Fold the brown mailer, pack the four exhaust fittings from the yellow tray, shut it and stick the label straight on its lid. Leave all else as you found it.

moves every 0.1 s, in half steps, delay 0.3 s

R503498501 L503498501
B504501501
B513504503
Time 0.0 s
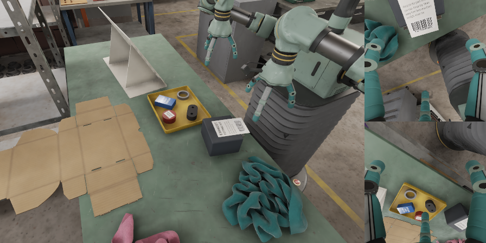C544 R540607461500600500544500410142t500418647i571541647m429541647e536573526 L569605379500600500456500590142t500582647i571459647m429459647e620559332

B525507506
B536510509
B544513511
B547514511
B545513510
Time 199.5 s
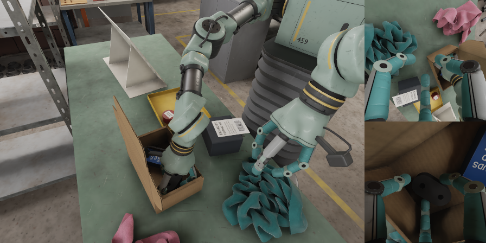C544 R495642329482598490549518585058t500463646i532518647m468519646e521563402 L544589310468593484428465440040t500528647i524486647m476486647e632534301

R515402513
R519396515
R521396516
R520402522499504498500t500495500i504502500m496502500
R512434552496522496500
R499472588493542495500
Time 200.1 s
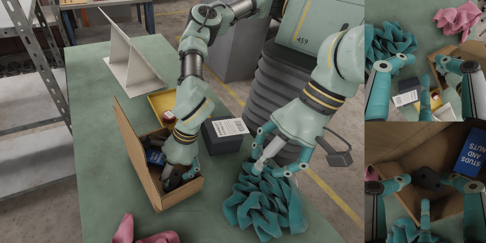C544 R497630330481598489549518585058t500463646i532518647m468519646e517553405 L544589310468593484428465440040t500528647i524486647m476486647e632534301

R489502617489560492500i502501500
R485512628487568491500t500500501
R485514628487572491500
R487514627487572491500
R488516624488572490500
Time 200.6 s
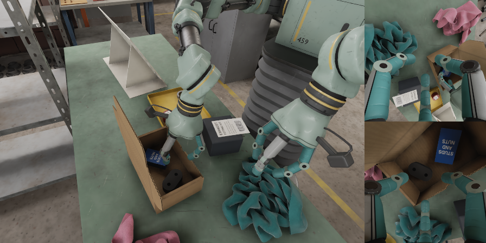C544 R498619344482598489567520571066t500458646i535520647m464520646e505544422 L545589310468593484428465440040t500528647i524486647m476486647e632534301

R488514624488572490500
R489514622487572491500
R487514622487574491500
R488514624487574491500
R487516627488572490500
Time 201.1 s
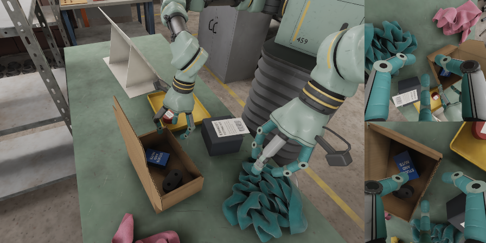C544 R495622369482598489594520527066t500459647i536520647m464520646e496547446 L544589310468593484428465440040t500528647i524486647m476486647e632534301

R486514625487570491500
R488514620489566492500
R492508587493548495500
R497504548496526497500
hold
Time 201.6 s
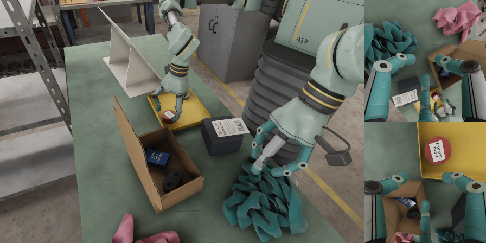C544 R492626395483598488596514475066t500459647i536520647m464520646e494552473 L544589311468593484428465440040t500528647i524486647m476486647e631534301

hold
hold
hold
hold
hold
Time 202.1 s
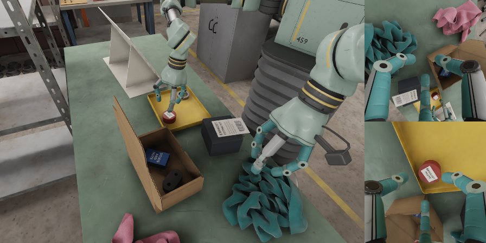C544 R491627403483598488591511459066t500459647i536520647m464520646e495553479 L544589311468593484428465440040t500528647i524486647m476486647e631534301

R504496498
hold
hold
hold
hold
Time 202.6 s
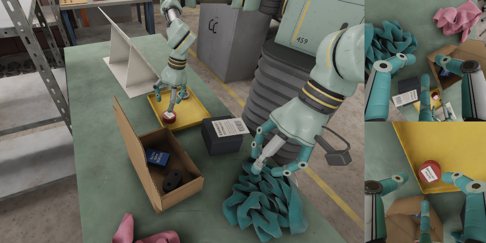C544 R491627403483598489591511459066t500459647i536520647m464520646e495553478 L544589311468593484428465440040t500528647i524486647m476486647e631534301

R504534498e499516485
R505568497e499532480
R505588497
R504578498
R503548501
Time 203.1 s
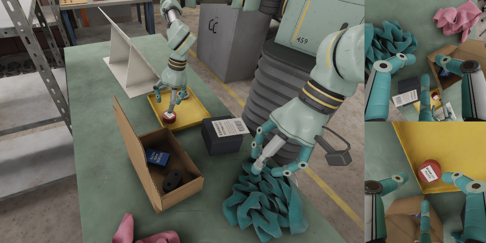C544 R491629403482598489591512459066t500459647i536520647m464520646e495553478 L544589311468593484428465440040t500528647i524486647m476486647e631534301

hold
R504504500
hold
hold
Rt500506500i496498500m504498500
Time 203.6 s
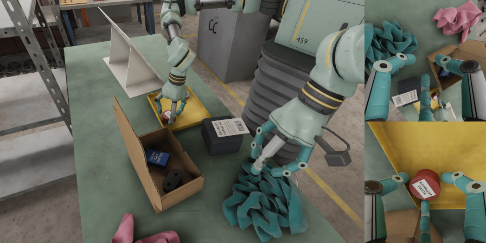C544 R491642402483598489591511459066t500459647i536520647m464520646e495560475 L544589311468593484428465440040t500528647i524486647m476486647e631534301

R503498501
Rt500506500i496498500m504498500
Rt500506500i496498500m504498500
Rt500501500i496498500m504498500
Ri496497500m504498500
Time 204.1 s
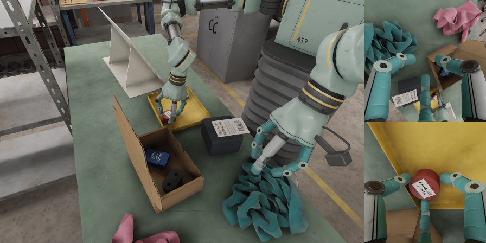C544 R492642402483598489591512459059t500464647i533519647m467519646e495560475 L544589311468593484428465440040t500528647i524486647m476486647e631534301

Ri500499500m504498500
Rt500506499i496497499m504498499
Rt500513496i488494496m511494496
Rt500518494i480490492m517490493
Rt500517494i479488492m518488492
Ri480488492
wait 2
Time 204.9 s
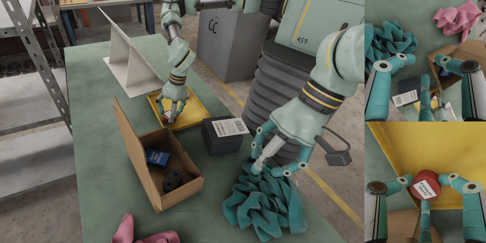C544 R492642402483598489591511459050t500468646i529518646m472517646e495560475 L544589311468593484428465440040t500528647i524486647m476486647e631534301

R502468499
R502438499
R502412499
R497406499
R472406489500502500500
R443408475500504500500
